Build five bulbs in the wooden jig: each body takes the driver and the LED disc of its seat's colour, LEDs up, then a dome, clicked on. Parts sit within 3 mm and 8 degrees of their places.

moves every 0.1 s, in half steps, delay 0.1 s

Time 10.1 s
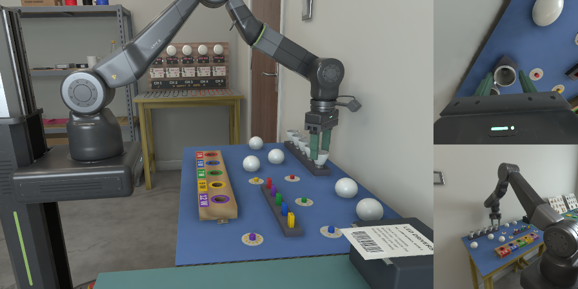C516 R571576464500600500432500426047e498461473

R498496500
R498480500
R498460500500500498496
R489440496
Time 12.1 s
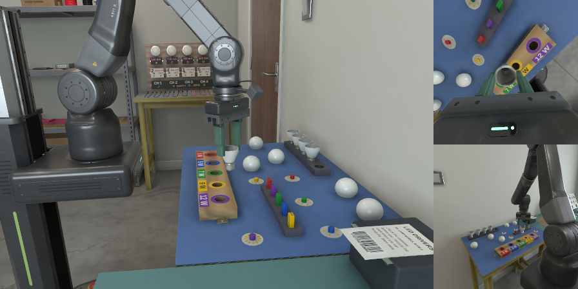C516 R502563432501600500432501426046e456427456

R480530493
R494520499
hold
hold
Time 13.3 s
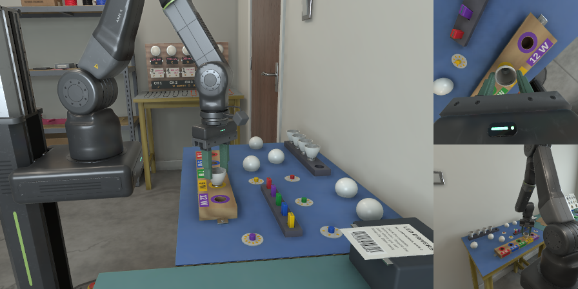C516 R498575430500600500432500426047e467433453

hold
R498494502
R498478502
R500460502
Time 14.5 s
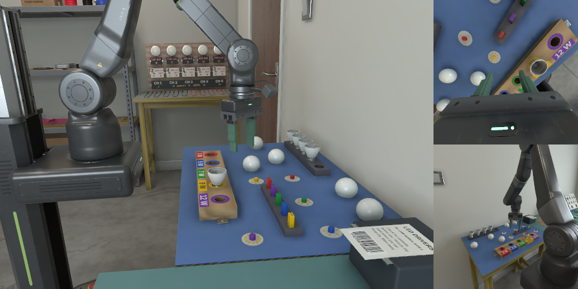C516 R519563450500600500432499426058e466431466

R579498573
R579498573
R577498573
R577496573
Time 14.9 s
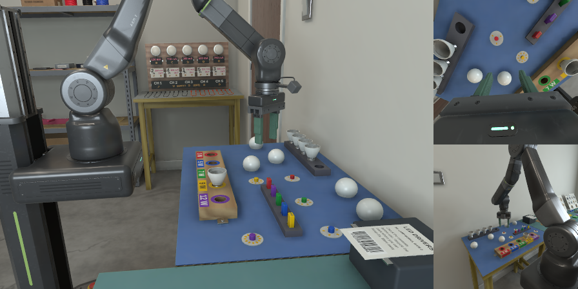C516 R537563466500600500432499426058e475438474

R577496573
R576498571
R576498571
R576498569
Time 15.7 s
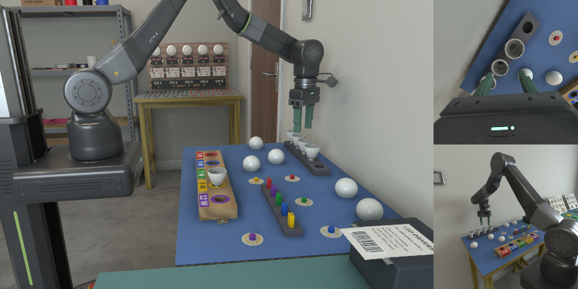C516 R567564493500600500432499426058e490454487

R502518502
hold
hold
R498498498
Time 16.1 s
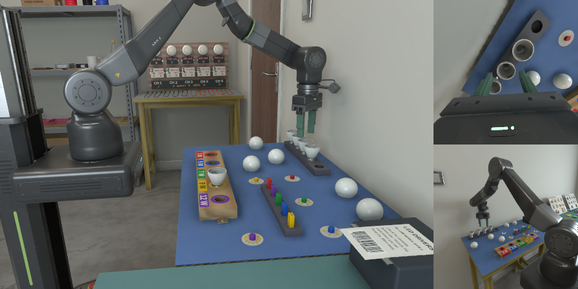C516 R569568495500600500432500426058e492457488

R498502498
R498518498
R498534498
R498536498
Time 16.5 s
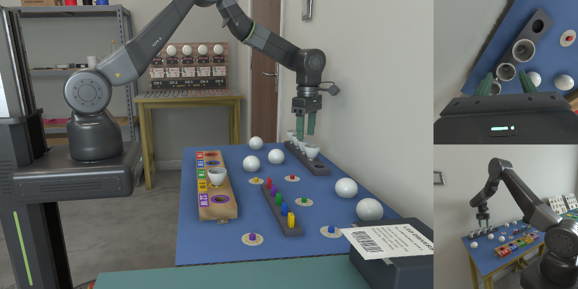C516 R569572495500600500432500426058e493459489

R498530498
R498516498
hold
hold
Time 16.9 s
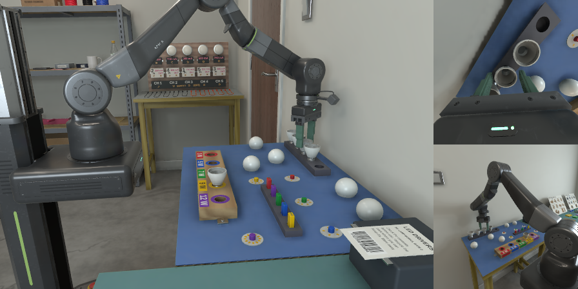C516 R569576495500600500432500426058e495461489

R498498498500500500486
hold
hold
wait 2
R500498500500500500496
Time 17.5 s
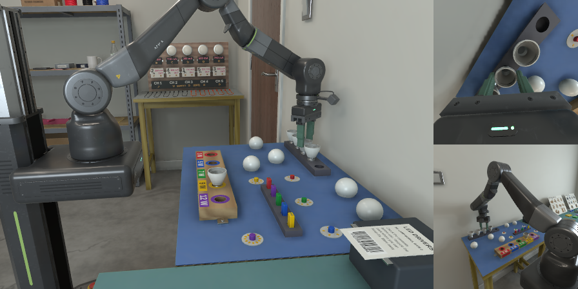C516 R569576495500600500432500426047e495461489

R500496500
R498480500
R496460499
R489440496
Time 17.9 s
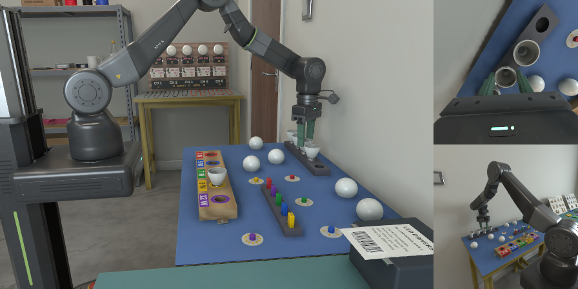C516 R569574495500600500432500426046e493459489

R478432492
R452448483
R428472475
R411488470
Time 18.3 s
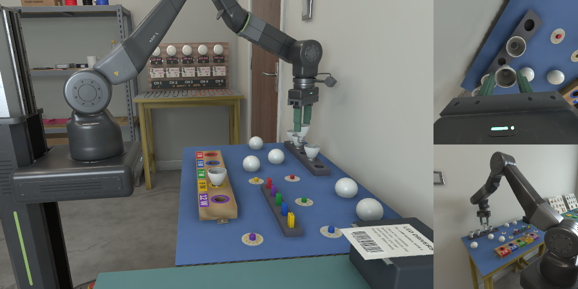C516 R561562492500600500432500426046e484448486

R402498465
R398502464
R398500466
R398500466
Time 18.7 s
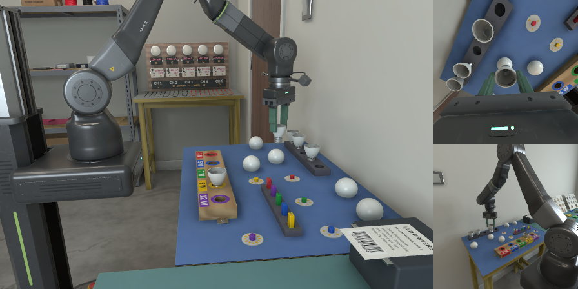C516 R540562485500600500432500426046e472437482

R400502466
R400502466
R398500466
R398500466
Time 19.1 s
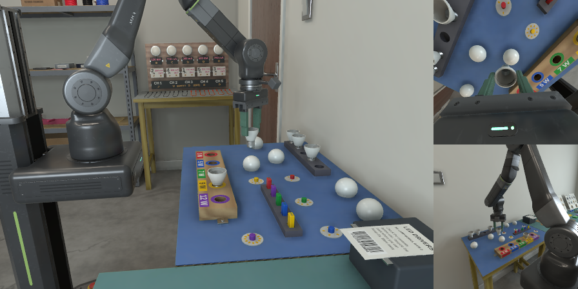C516 R521562479500600500432500426046e463431479

R402502465
R415508471
R430514476
R457524486
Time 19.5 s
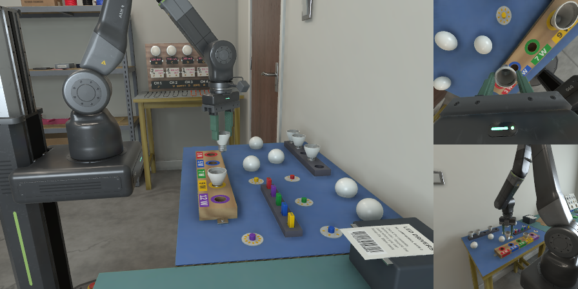C516 R498564471500600500432500426046e451425475

R482530493
R496520499
hold
hold
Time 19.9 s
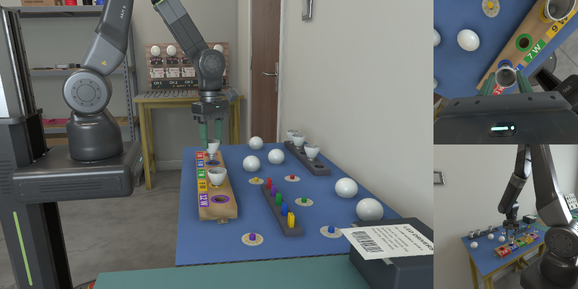C516 R494569470500600500432500426046e454426476

R500512500
R500524502
R500528502
R498526500
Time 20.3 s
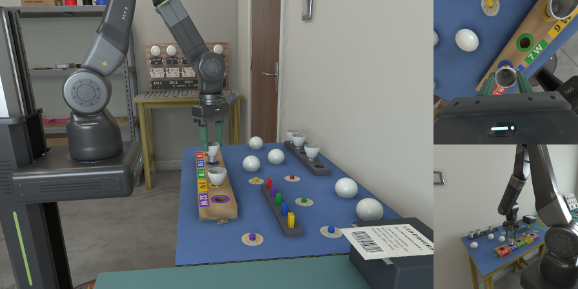C516 R494572470500600500432500426046e459429477

R498522500
R500516500500500500512
R500508500
hold
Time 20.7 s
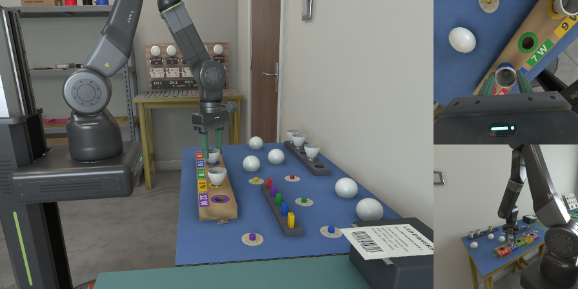C516 R494576470500600500432499426047e463431478

hold
hold
hold
R498496498
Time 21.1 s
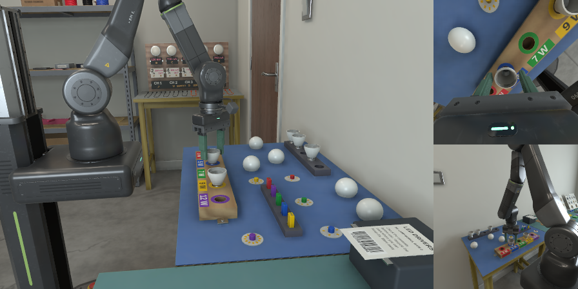C516 R494577470500600500432499426058e463431478

R498482498
R500464502
R510448510
R524442520
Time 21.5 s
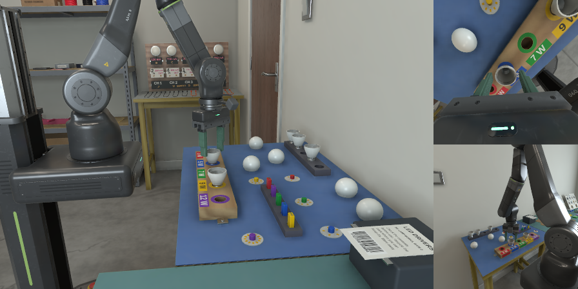C516 R495571471500600500432500426058e456427477

R545458536
R566480551
R577494561
R579496565
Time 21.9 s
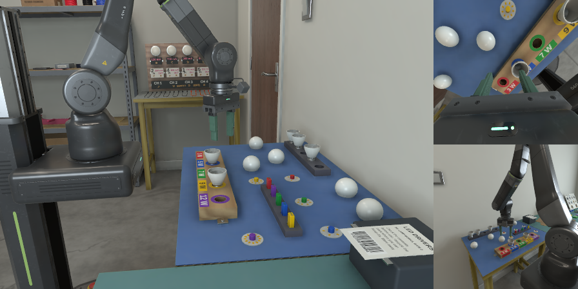C516 R504564478500600500432499426058e455427478

R581496564
R581498562
R579498563
R579496563
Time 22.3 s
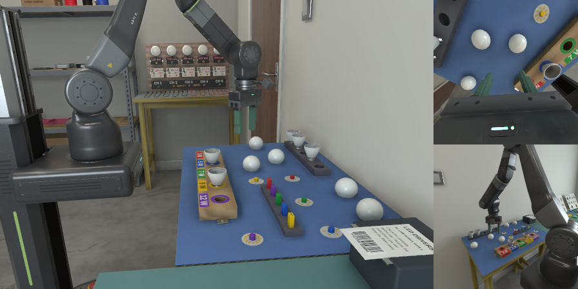C516 R525563494499600499432499426058e467435487

R579496565
R579496563
R579496563
R579496563
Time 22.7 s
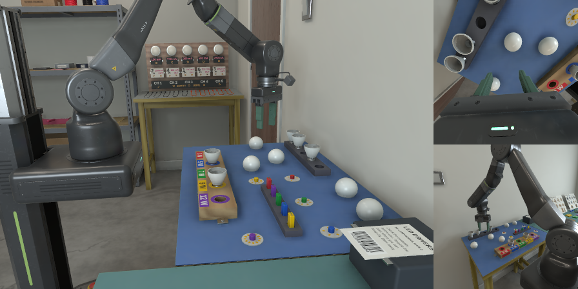C516 R540563506499600499432499426058e474441493

R579498563
R577498561
R564504551
R550514537
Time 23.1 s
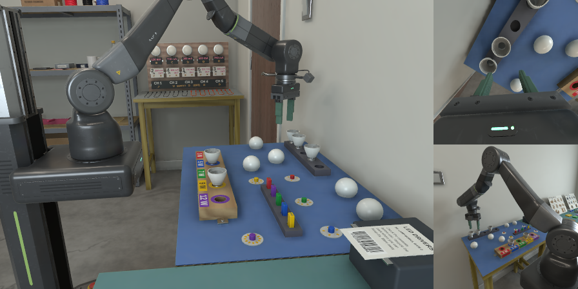C516 R558563520499600499432499426058e483453500

R528524521
R512528508
R502516502
hold
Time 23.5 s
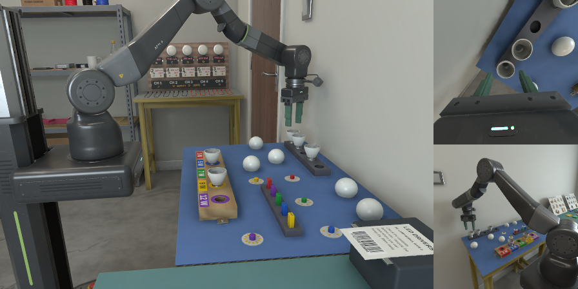C516 R566568526499600499432499426058e489462504

R498498498
hold
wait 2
R497498496
hold
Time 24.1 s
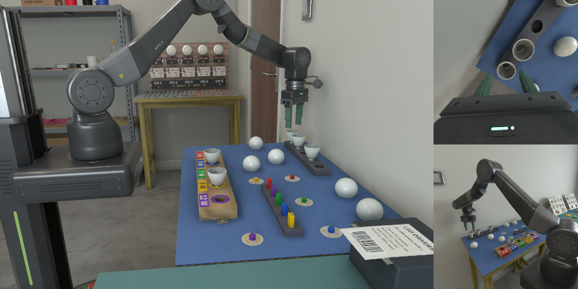C516 R566568526500600500432499426058e489462504

R499498496
hold
hold
hold
R498508498
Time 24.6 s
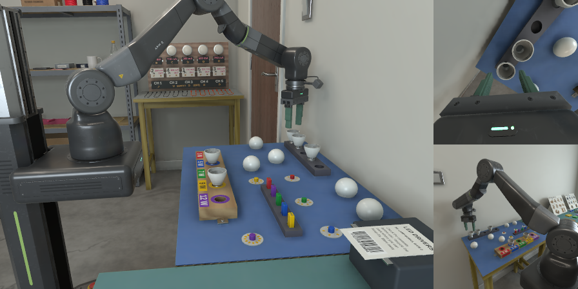C516 R566568526500600500432499426058e489462504

R498520498
R498528498
R498530498
R498526498
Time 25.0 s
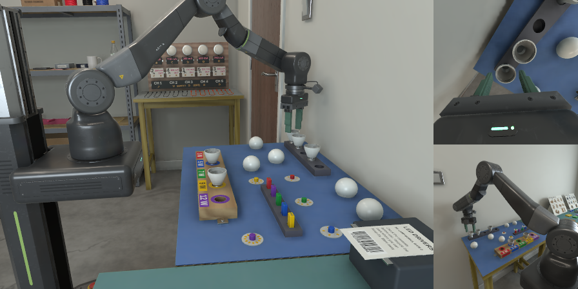C516 R566574526500600500432499426058e491464505

R500518498
R500506498
hold
R498498498502500500486
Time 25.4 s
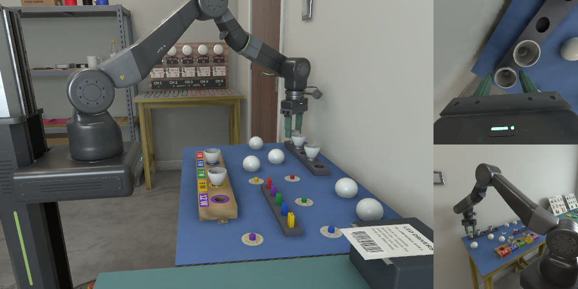C516 R566577526500600500432499426058e492466505

hold
hold
hold
hold
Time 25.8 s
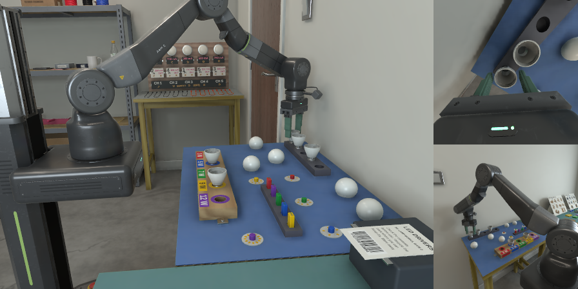C516 R566577526500600500432500426047e492466505

R498498498500500498496
hold
hold
R500494498
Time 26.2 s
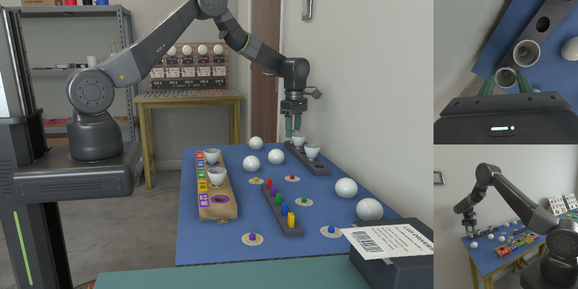C516 R566577526500600500432500426046e491465505

R500478498
R497460496
R489440494
R475432488
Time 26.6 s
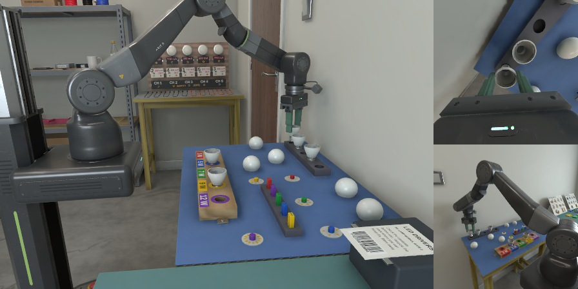C516 R565569525501600500432501426046e489461504

R450448475
R428474463
R412490455
R404496453
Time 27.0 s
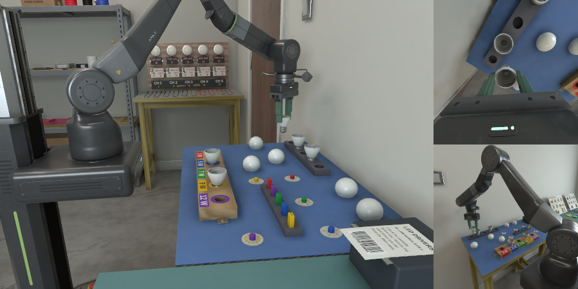C516 R551562518501600500432501426046e478447499

R401500451
R401500451
R401500451
R401500451
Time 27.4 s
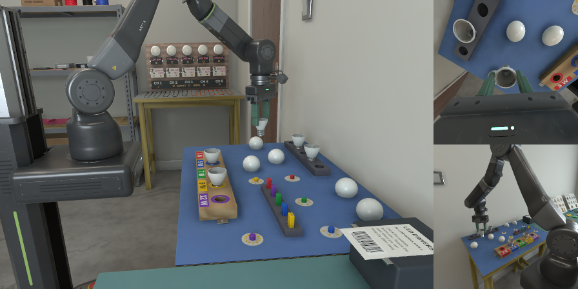C516 R532562509501600500432501426046e469439494

R401502451
R401502451
R401500451
R406500453
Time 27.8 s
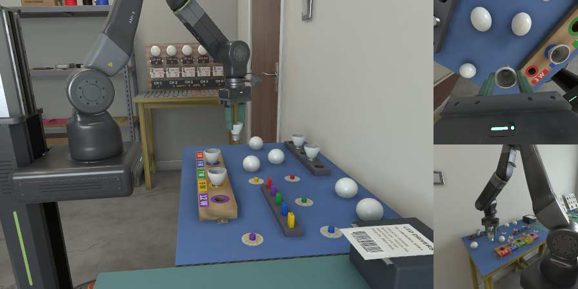C516 R507563497501600500432501426046e454428487

R417506459
R433514466
R457524479
R480530490
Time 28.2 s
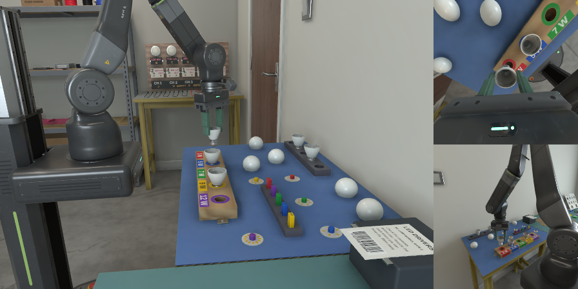C516 R493566490501600500432501426046e449426484

R493522497498500502500
hold
hold
R500498498
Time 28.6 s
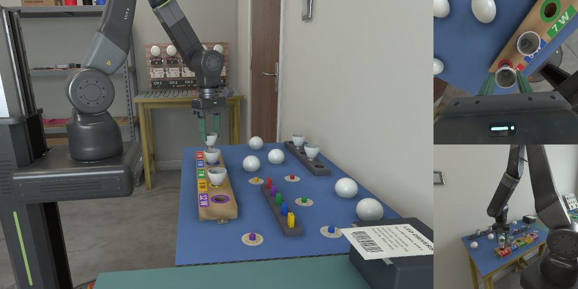C516 R492569490500600500432499426046e451427486

hold
hold
R500500500
hold
R500500500
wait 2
R500510498
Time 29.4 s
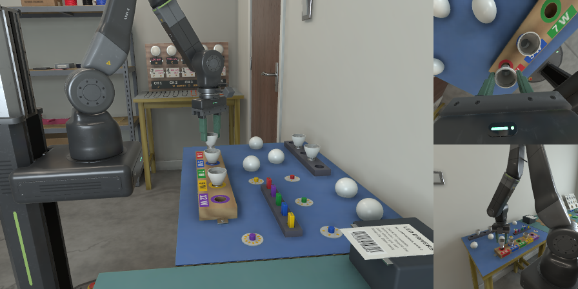C516 R492569490500600500432500426046e452427486

R500522498
R500526500
R498526500
R498522500
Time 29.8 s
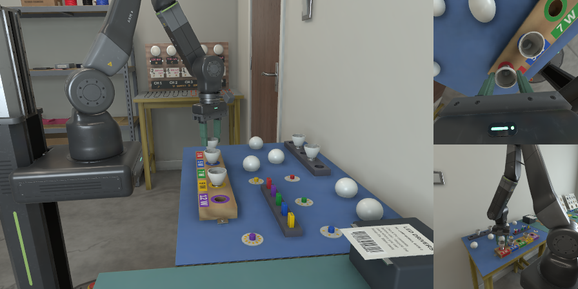C516 R492574490500600500432499426046e457430489

R500516498502500500512
R500508498
hold
hold
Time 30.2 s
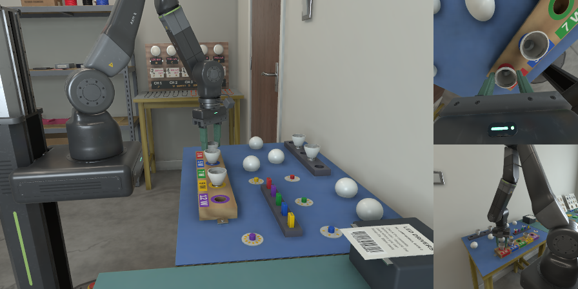C516 R493576490500600500432500426053e459431490

hold
hold
R498496500
R498480500
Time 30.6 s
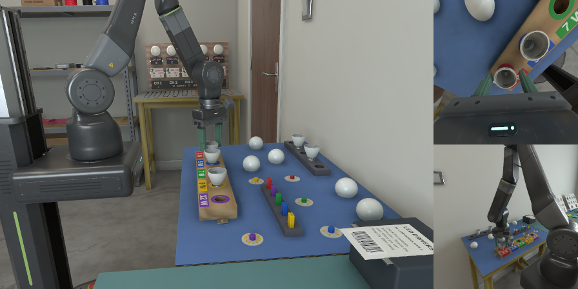C516 R492576490500600500432500426058e459431490

R502464500
R513448502
R528444507
R554458514
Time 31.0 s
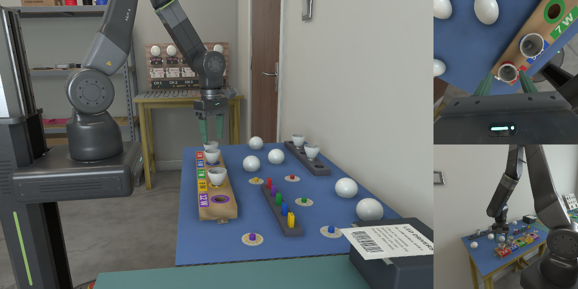C516 R496566491500600500432500426058e451427485

R579478522
R592492525
R597496527
R597498527
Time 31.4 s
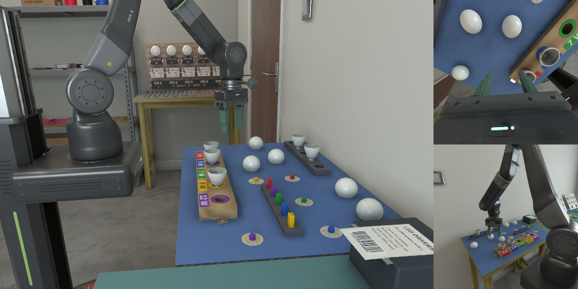C516 R515563496499600500432500426058e460431487

R597498527
R596496525
R596496525500500498500
R597496527
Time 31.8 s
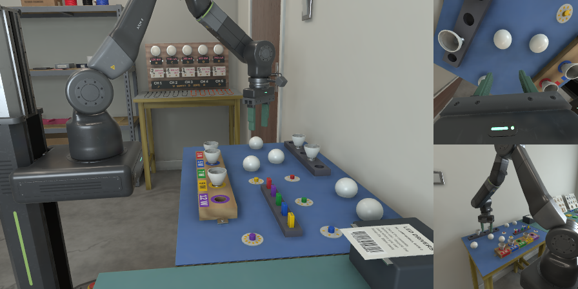C516 R537563502499600500432500426058e472439491

R597496527
R596496525
R592498523
R577504522
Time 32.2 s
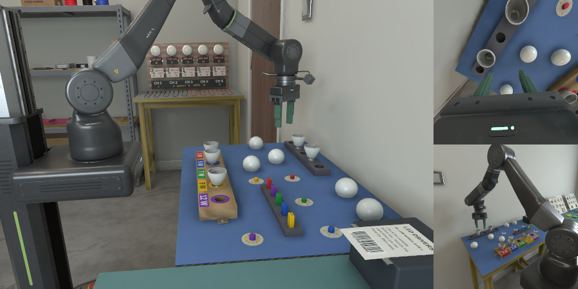C516 R558562508500600500432500426058e484450494

R558512518
R532522508
R513528502
R504518499
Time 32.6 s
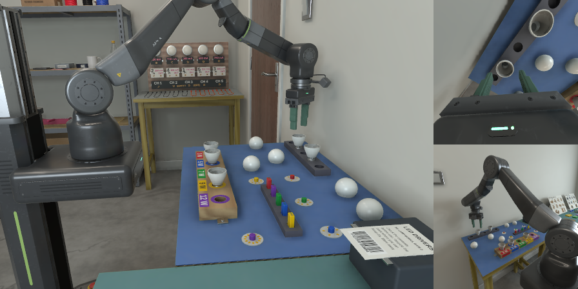C516 R567567510500600500432500426058e490458496

hold
hold
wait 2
R498508500
R496520501
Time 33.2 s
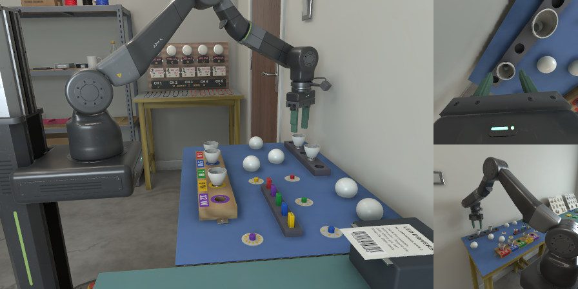C516 R567568510500600500432500426058e490459496

R496528499
R498530498
R498526498
R498518498
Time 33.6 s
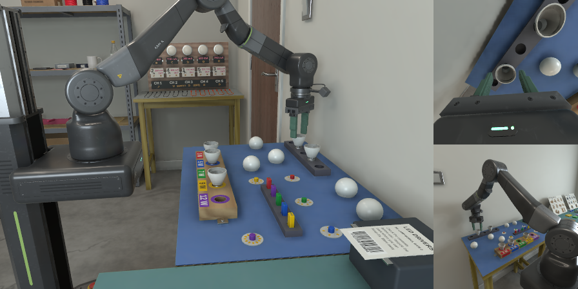C516 R567575510500600500432500426058e493462497

R498508498
hold
hold
R500498500500500500486
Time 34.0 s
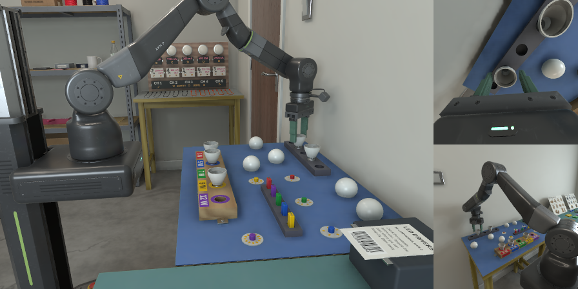C516 R567577510500600500432500426058e493463497

hold
R498498498
hold
R498498498500500500496
